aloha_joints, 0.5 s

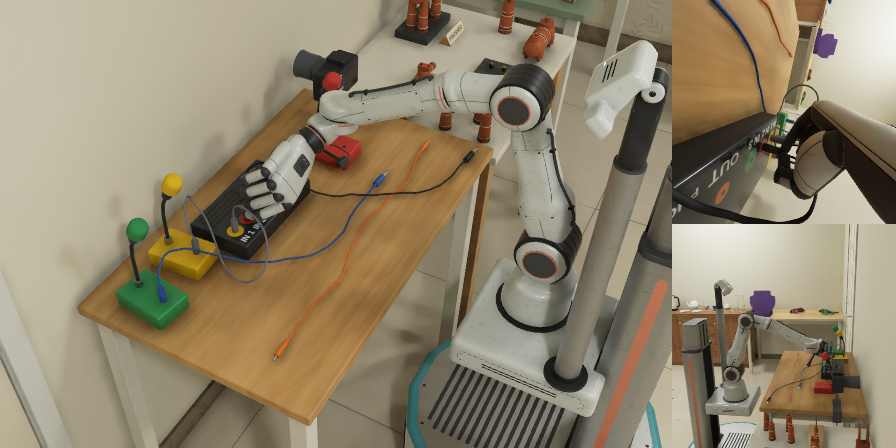R joints -1 11 107 -83 -72 18, 673 231 86, 77 42 -49, -48 88 -1, 0, tips 23 55 154, 26 77 157, 9 62 94, -14 60 82, -31 58 75. Torso joints 246. Base. Camera -146 1281 1266, 35 -64 -69, -88 -48 0
[-0.024, 0.200, 1.860, -1.443, -1.249, 0.311, 0.00, 0.023, 0.055, 0.154, 0.026, 0.077, 0.157, 0.009, 0.062, 0.094, -0.014, 0.060, 0.082, -0.031, 0.058, 0.075, 0.246, 0.000, 0.000, 0.000]

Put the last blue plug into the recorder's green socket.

[-0.023, 0.197, 1.859, -1.450, -1.249, 0.318, 0.07, 0.024, 0.044, 0.155, 0.025, 0.087, 0.157, 0.009, 0.061, 0.105, -0.014, 0.058, 0.093, -0.031, 0.057, 0.081, 0.246, 0.000, 0.000, 0.000]
